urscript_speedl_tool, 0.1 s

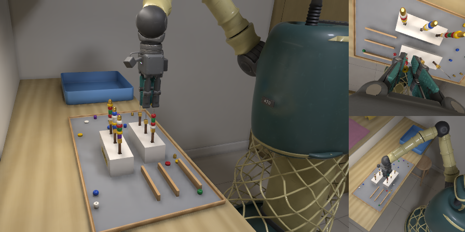R -59 287 812, 0 100 0, -40 0 92, 16. Camera 499, 2 38 93, 100 -6 0

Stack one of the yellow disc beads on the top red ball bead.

speedl(in_tool([-0.002, 0.007, 0.011, 0.00, 0.00, 0.00]), a=5)
rq_move(255)
